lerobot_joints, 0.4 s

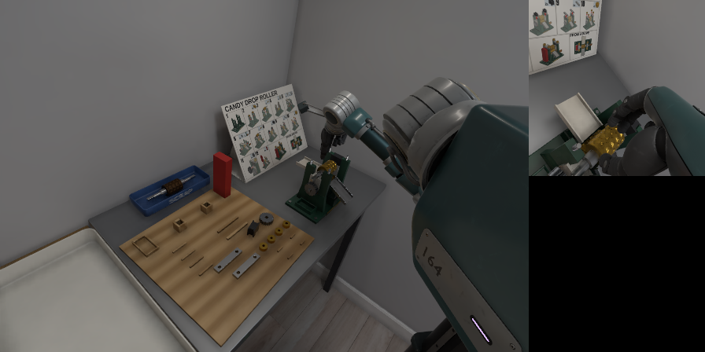R joints -44 14 78 120 16 -94 60, -10 -612 219, 0 -1 -100, -45 -89 1, 34, tips 15 22 125, 24 71 126, 6 71 126, -10 41 65, -22 40 59. Torso joints 845. Base. Camera 351 146 703, -18 -78 -60, -98 14 11
{"j1.pos": -44.2, "j2.pos": 14.5, "j3.pos": 77.6, "j4.pos": 119.5, "j5.pos": 16.1, "j6.pos": -94.3, "j7.pos": 60.3, "grip.pos": 36, "thumb_x.pos": 15.0, "thumb_y.pos": 22.2, "thumb_z.pos": 124.6, "index_x.pos": 24.0, "index_y.pos": 71.4, "index_z.pos": 125.9, "middle_x.pos": 6.1, "middle_y.pos": 71.3, "middle_z.pos": 126.0, "ring_x.pos": -10.0, "ring_y.pos": 40.8, "ring_z.pos": 65.2, "little_x.pos": -21.8, "little_y.pos": 39.7, "little_z.pos": 58.7, "t1.pos": 845.4, "forward.pos": 0.0, "left.pos": 0.0, "turn_left.pos": 0.0}

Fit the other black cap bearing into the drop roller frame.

{"j1.pos": -47.5, "j2.pos": 12.0, "j3.pos": 67.2, "j4.pos": 131.5, "j5.pos": 22.6, "j6.pos": -83.7, "j7.pos": 48.1, "grip.pos": 36, "thumb_x.pos": 15.1, "thumb_y.pos": 22.0, "thumb_z.pos": 124.6, "index_x.pos": 24.0, "index_y.pos": 71.8, "index_z.pos": 125.9, "middle_x.pos": 6.1, "middle_y.pos": 71.2, "middle_z.pos": 126.0, "ring_x.pos": -10.0, "ring_y.pos": 40.0, "ring_z.pos": 65.9, "little_x.pos": -20.8, "little_y.pos": 38.7, "little_z.pos": 59.7, "t1.pos": 845.0, "forward.pos": 0.0, "left.pos": 0.0, "turn_left.pos": 0.0}
